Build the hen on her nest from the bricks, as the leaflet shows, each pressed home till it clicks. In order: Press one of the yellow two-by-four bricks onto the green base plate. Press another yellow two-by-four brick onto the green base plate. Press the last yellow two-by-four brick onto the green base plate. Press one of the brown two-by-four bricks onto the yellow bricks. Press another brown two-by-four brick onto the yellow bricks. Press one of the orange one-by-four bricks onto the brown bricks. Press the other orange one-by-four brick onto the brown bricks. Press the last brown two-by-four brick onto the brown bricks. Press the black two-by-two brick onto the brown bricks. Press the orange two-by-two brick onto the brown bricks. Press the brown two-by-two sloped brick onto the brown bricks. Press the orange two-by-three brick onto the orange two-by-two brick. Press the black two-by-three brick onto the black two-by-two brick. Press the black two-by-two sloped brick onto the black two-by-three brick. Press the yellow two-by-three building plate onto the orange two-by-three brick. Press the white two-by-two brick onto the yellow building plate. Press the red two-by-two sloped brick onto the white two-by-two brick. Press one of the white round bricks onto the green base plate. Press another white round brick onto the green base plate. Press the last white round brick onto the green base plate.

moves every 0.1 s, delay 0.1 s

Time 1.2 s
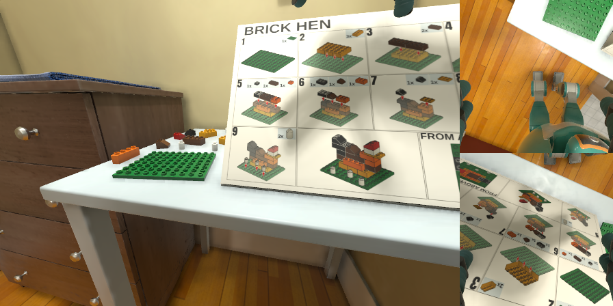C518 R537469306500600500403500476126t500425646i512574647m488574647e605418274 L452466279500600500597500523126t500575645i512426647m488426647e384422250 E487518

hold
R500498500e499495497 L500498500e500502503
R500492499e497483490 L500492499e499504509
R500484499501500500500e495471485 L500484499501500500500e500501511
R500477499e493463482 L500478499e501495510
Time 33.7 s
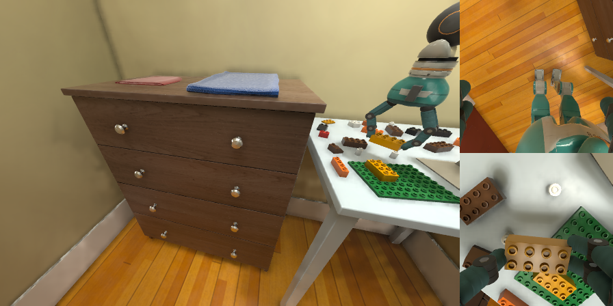C532 R603545338500600501554501416057t500463645i512539646m488536646e636480272 L433467243500600500570500572126t500575645i512426647m488426647e394438187 E454532

R494502464500536500500
R494507467499529500500
R496512478499518501500
R498514489500509500500
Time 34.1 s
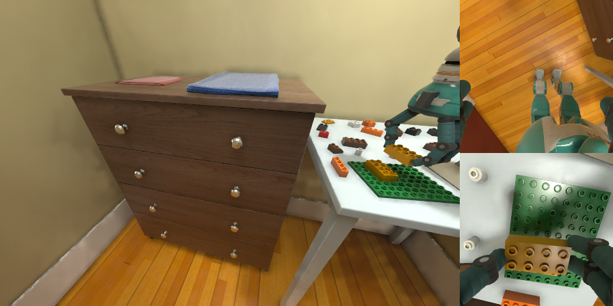C532 R601547324501600501509501400057t500463645i512539646m488536646e637484259 L433467243500600500570500572126t500575645i512426647m488426647e394438187 E454532

R499510496
R500503500499500500500
R500500500
R500500500
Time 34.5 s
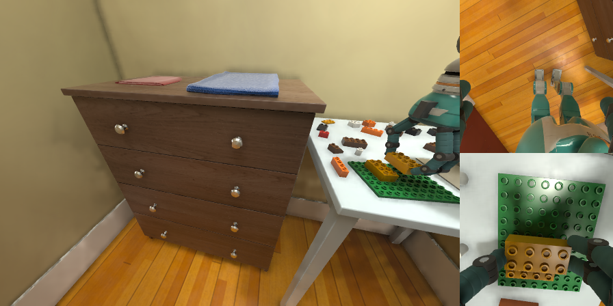C532 R600550322500600500505500400057t500463645i512539646m488536646e637486257 L433467243500600500570500572126t500575645i512426647m488426647e394438187 E454532

R500501500
R501503503
R501505504501499501500
R501508503
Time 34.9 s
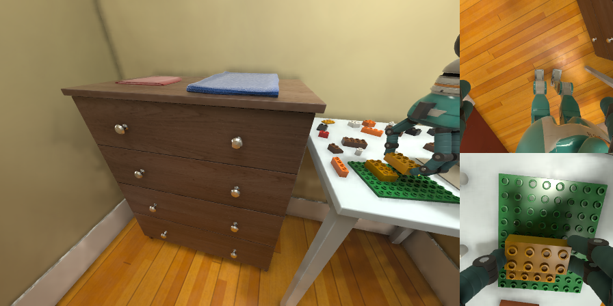C532 R601551323500600500505500400057t500463645i512539646m488536646e637486257 L433467243500600500570500572126t500575645i512426647m488426647e394438187 E454532

R500511501
R499510500
R499508500
R499507500
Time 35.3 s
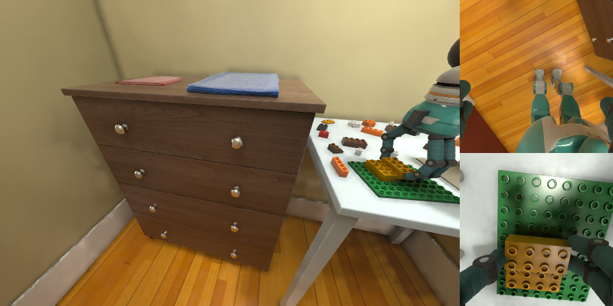C532 R600555323500600501506501400057t500463645i512539646m488536646e636488257 L433467243500600500570500572126t500575645i512426647m488426647e394438187 E454532

R499506500
hold
R500502500
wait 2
R499507500
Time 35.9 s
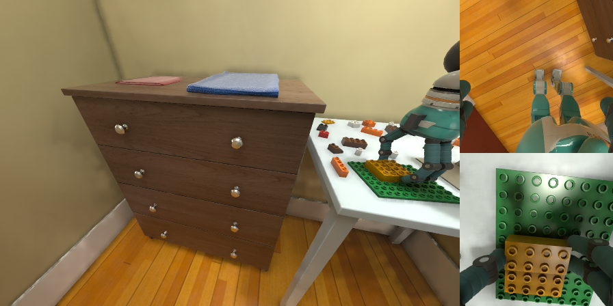C532 R600556324500600501506501400057t500463645i512539646m488536646e636489257 L433467243500600500570500572126t500575645i512426647m488426647e394438187 E454532

R499511499
R499513498
R499514498499500500500
R498515498
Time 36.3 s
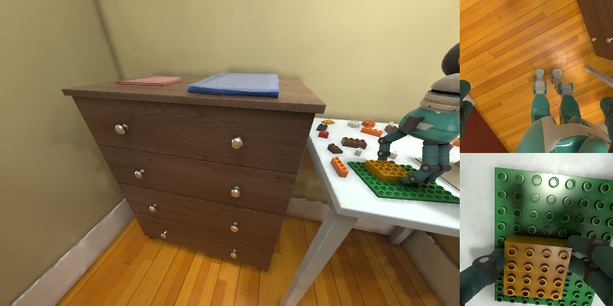C532 R600557324500600501506501400057t500463645i512539646m488536646e636490258 L433467243500600500570500572126t500575645i512426647m488426647e394438187 E454532

R498516498
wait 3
R499517497
R500517497
R499517498
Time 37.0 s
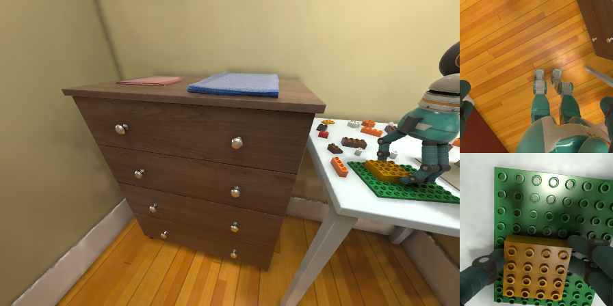C532 R600557324500600501506501400057t500463644i512539646m488536645e636490258 L433467243500600500570500572126t500575645i512426647m488426647e394439187 E454532

R498517499
R497517499
R496517498
R497517496
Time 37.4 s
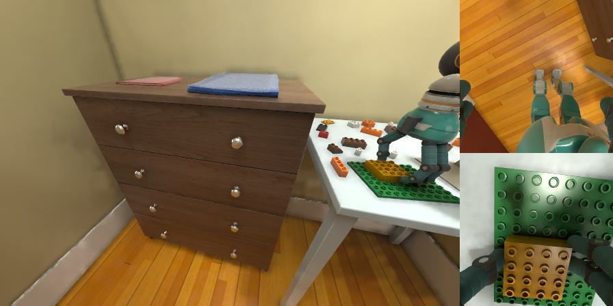C532 R600557324500600501506501400057t500463644i512539645m488536645e636490259 L433467243500600500570500572126t500575645i512426647m488426647e394439187 E454532

R498517495
R498517497
R498517498
hold
hold
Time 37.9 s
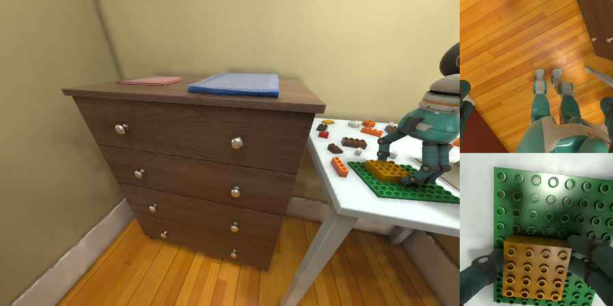C532 R600558324500600501506501400057t500463644i512538645m488536645e636490258 L433467243500600500570500572126t500575645i512426647m488426647e394438187 E454532

R499508500
R500501501
R500500501
hold
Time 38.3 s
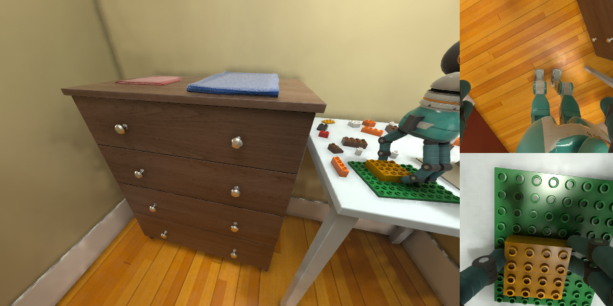C532 R600557324500600500506500400057t500463644i512539646m488536646e636489258 L433467243500600500570500572126t500575645i512426647m488426647e394438187 E454532

hold
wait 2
R500500500t500517497i500485498m500487498
R499500500t500499500i500499500m500499500
Rt500499500i500501500m500501500
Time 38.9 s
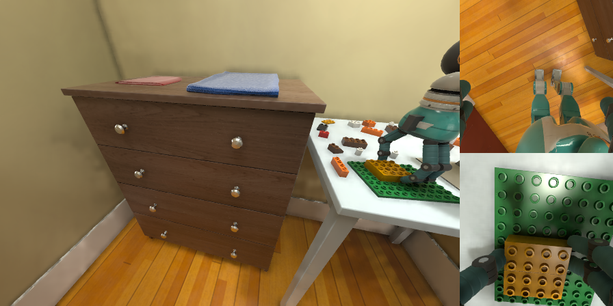C532 R600557324500600500506500400058t500462645i512539646m488537646e636489258 L433467243500600500570500572126t500575645i512426647m488426647e394438187 E454532

Rt500498500i500503500m500503500
R500500500t500498500i500504500m500504500
Rt500494500i500506500m500506500
Ri500504500
Rt500496501i500501501
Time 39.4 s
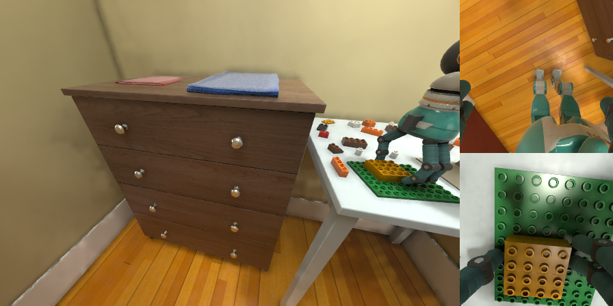C532 R600557324500600501506501400069t500457645i512545646m488542646e636489258 L433467243500600500570500572126t500575645i512426647m488426647e394438187 E454532

R500499500t500499501m500502501
R500493500
R500486500i500499500
R499484500
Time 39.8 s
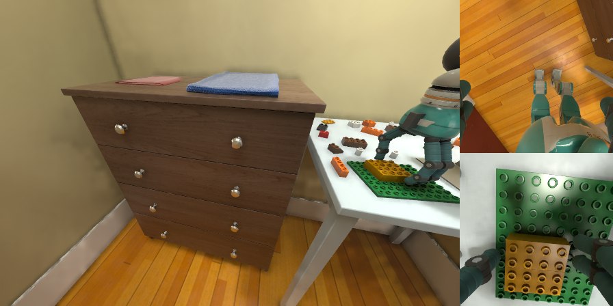C532 R600555324500600500506500400073t500455646i512545647m488545647e636489258 L433467243500600500570500572126t500575645i512426647m488426647e394438187 E454532

R498487499
R499493500
R500498500
hold
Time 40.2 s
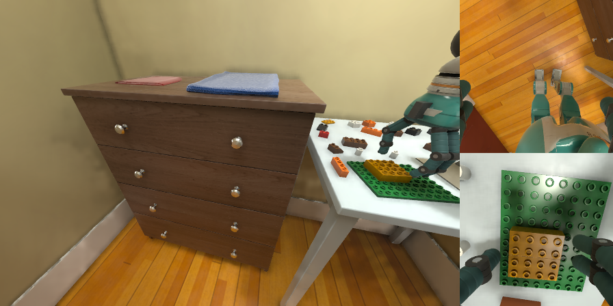C532 R599550324500600500506500400073t500455646i512544647m488545647e637486258 L433467243500600500570500572126t500575645i512426647m488426647e394438187 E454532

R500500500t500504500i500496500m500496500
Rt500512500i500488500m500488500
Rt500512500i500488500
Rt500512500i500488500m500488500
Rt500511500i500488500m500488500
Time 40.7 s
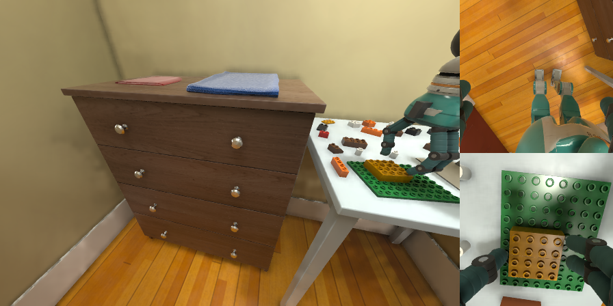C532 R599550324500600500506500400055t500464646i512536647m488536647e637486258 L433467243500600500570500572126t500575645i512426647m488426647e394438187 E454532

Rt500508498i500494499m500493499
Rt500503500i500498500m500497500
Rt500506499i500496499m500495499
Rt500515496i500488497m500488497
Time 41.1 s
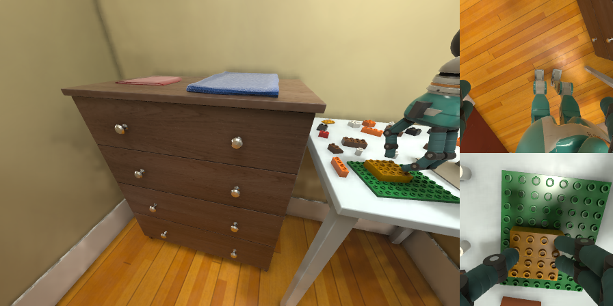C532 R599550324500600500506500400036t500474645i512526646m488527647e637486258 L433467243500600500570500572126t500575645i512426647m488426647e394438187 E454532

Rt500503500i500497500m500497500
Rt500496501i500501501m500502501
hold
hold
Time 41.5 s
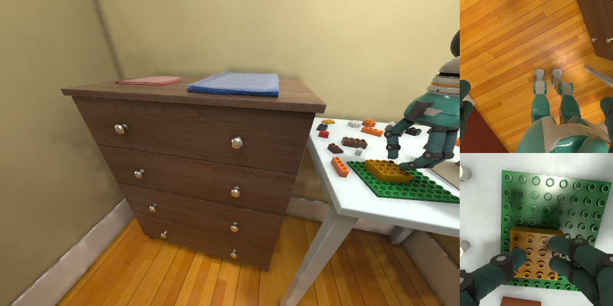C532 R599550324500600500506500400025t500480644i512521646m488521646e637486258 L433467243500600500570500572126t500575645i512426647m488426647e394438187 E454532

Rm500501500
Ri500501500
hold
R500503500
R500505500
R500507500
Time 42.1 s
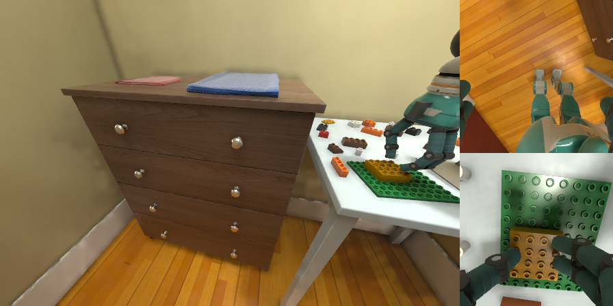C532 R599551324500600500506500400031t500475645i512524646m488524647e637486258 L433467243500600500570500572126t500575645i512426647m488426647e394438187 E454532

R500508499
R500508499
R500511499
R500512499i500501501
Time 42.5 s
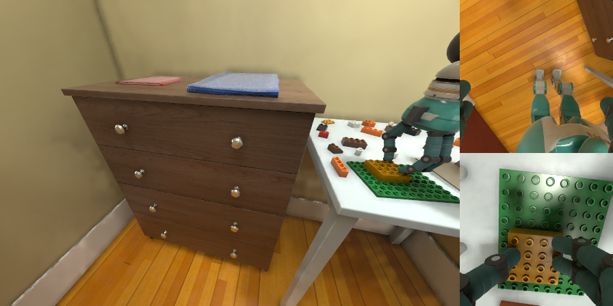C532 R599552324500600501506501400031t500475645i512523646m488523646e637487258 L433467243500600500570500572126t500575645i512426647m488426647e394438187 E454532

R499513499t500504499i500498500m500498500
Rt500509498i500494499m500494499
Rt500514496i500490498m500490498
R500506500t500515496i500489498m500489498
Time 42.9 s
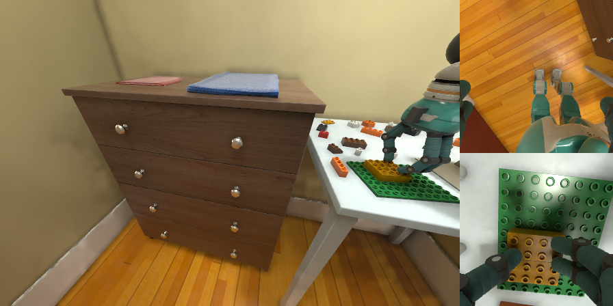C532 R599553324500600501506501400025t500479643i512521645m488521644e637487259 L433467243500600500570500572126t500575645i512426647m488426647e394439187 E454532

R502499500t500509498i500493499m500493499
R502491501t500488504i500510503m500511504
R500488500t500485505i500511503m500512504
R500492500t500487504i500509503m500510503
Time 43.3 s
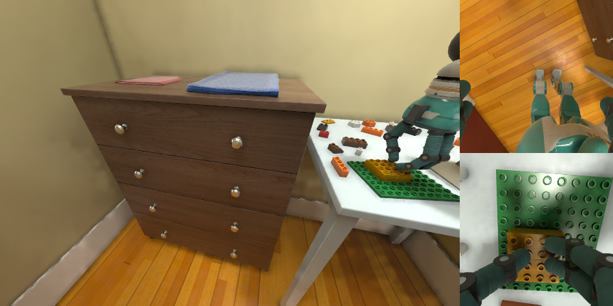C532 R599551324500600500506500400026t500478645i512522646m488521646e637486258 L433467243500600500570500572126t500575645i512426647m488426647e394438187 E454532

R500497500t500496501i500503501m500503501
hold
Rt500501499i500499499
R500498500
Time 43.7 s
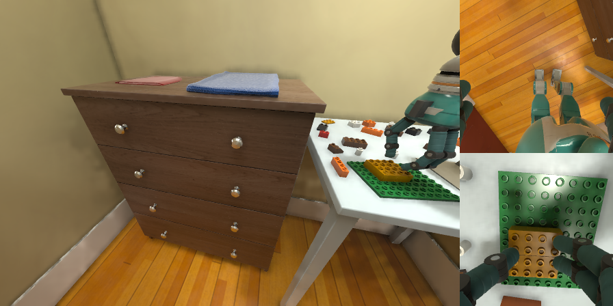C532 R599550324500600500506500400034t500474646i512525647m488524647e637486258 L433467243500600500570500572126t500575645i512426647m488426647e394438187 E454532

R500490501t500501500
R501480503500499500500
R502475505499493500500
R502473508499485500500
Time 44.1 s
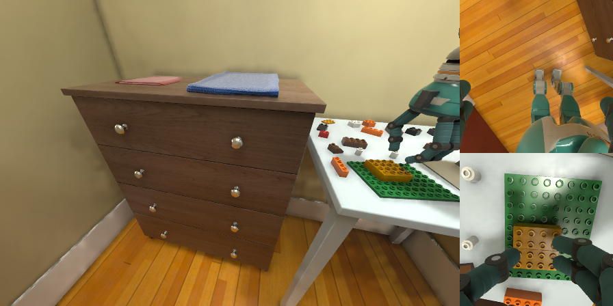C532 R600544324500600500508500400032t500475645i512524646m488524647e637484259 L433467243500600500570500572126t500575645i512426647m488426647e394438187 E454532

R504471511500474500500
R505468514500466500500
R505468514500461500500
R504469515500458500500
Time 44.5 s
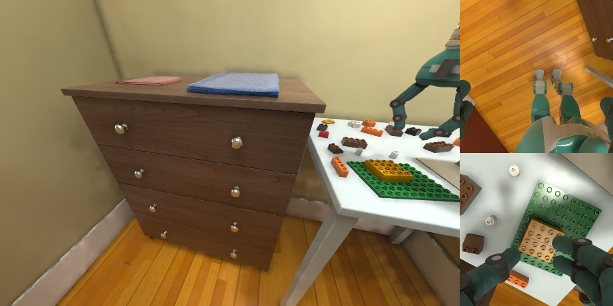C532 R601531329500600500547500412032t500475646i512524646m488524647e638477263 L433467243500600500570500572126t500575645i512426647m488426647e394438187 E454532

R505471514500457500500
R505473514500456500500
R505473513500455500500
R504474513500455500500
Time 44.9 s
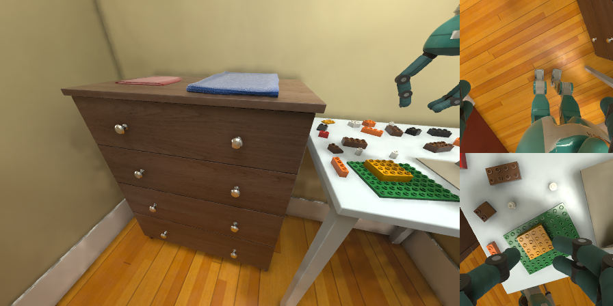C532 R603519335500600500591500458032t500475646i512524646m488524647e638470268 L433467243500600500570500572126t500575645i512426647m488426647e394438187 E454532

R504475513500456500500
R504474513500455500500
R504474513500455500500
R504474513500456500500
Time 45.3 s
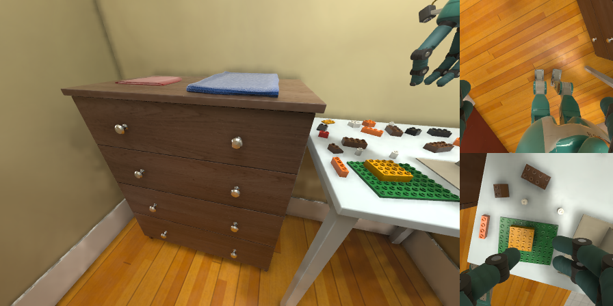C532 R605507341500600500597500522032t500475646i512524646m488524647e636466274 L433467243500600500570500572126t500575645i512426647m488426647e394438187 E454532

R504474513500456500500
R504473513500455500500
R504472514500456500500
R505471515500457500500
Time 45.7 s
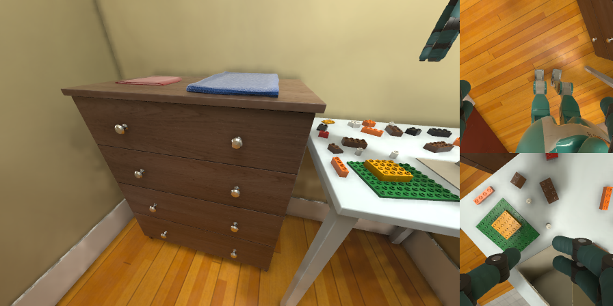C532 R607494347500600500558500582032t500475646i512524646m488524647e633462282 L433467243500600500570500572126t500575645i512426647m488426647e394438187 E454532

R505470516500459500500
R505470516500462500500
R505473515500469499500e490482515
R505480513500478499500e492481510
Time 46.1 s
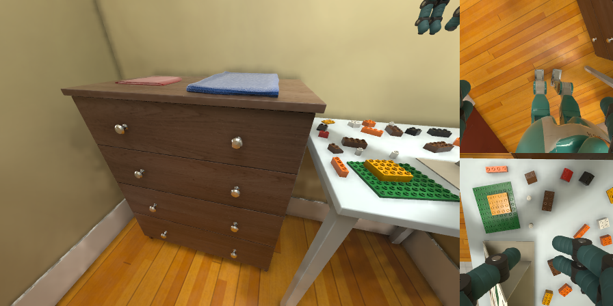C532 R608483353499600500511500599032t500475646i512524646m488524647e630458288 L433467243500600500570500572126t500575645i512426647m488426647e394438187 E454532

R503493509500487500500e495489505
R502504506
R501507503
hold
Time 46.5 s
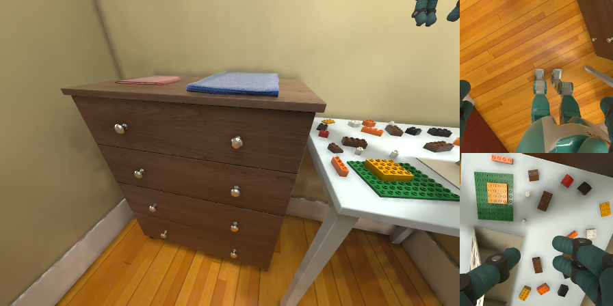C532 R610480357500600499495501600032t500475646i512524646m488524647e628452291 L433467243500600500570500572126t500575645i512426647m488426647e394438187 E454532

hold
hold
B499499499
B496495498
B491490495
